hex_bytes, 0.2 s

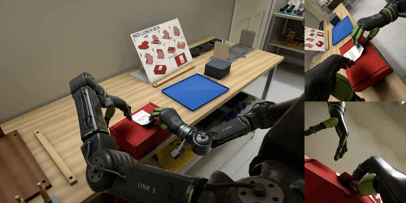R -12 587 695, -61 52 59, -37 -86 36, 0, tips 15 43 123, 20 55 124, 4 55 124, -12 52 121, -27 54 109. L -143 552 639, -5 100 -6, -70 -7 -71, 96, tips 15 12 123, 21 -105 125, 4 -106 125, -12 -107 122, -28 -104 103. Base. Camera 1482, -1 58 82, 100 3 0

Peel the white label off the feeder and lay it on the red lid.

8078007FE800800800FE880080080080080080080080080080080080080080080080F5DC85C800800800000800800800800800800800800800800800800800800800800800800
